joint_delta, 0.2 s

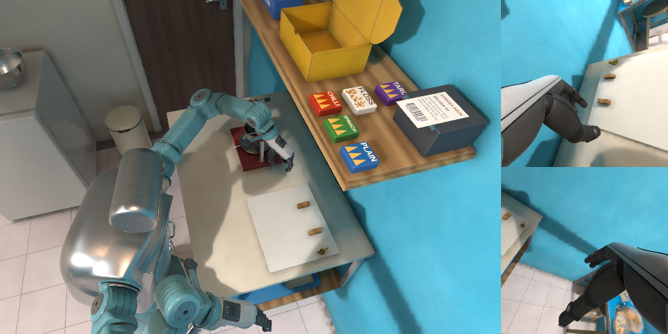R joints 151 55 -76 103 -82 108 -131, 470 -276 346, 0 0 -100, 100 0 0, 96, tips 15 -12 123, 21 106 124, 4 106 125. L joints 136 63 -92 103 96 -75 19, 566 289 198, -1 1 -100, -92 39 1, 27, tips 15 -17 124, 15 -76 125, 6 -43 74. Torso joints 140. Base. Camera 503 -443 1144, -4 61 -80, 100 7 1

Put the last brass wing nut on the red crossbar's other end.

L482425467471481563530499t501500500i500500500m500500500
